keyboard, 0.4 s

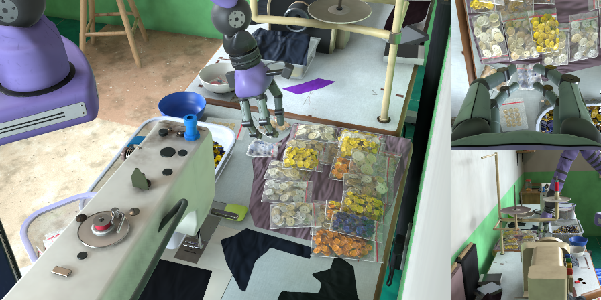R 57 714 1017, 27 96 -10, -35 0 -94, 27, tips 18 -22 147, 18 21 147, -18 21 147, -18 -21 147. Camera 1532, -3 60 80, 100 5 0

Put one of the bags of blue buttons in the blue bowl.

> d1 s1 x3 thumb 0 -1 0
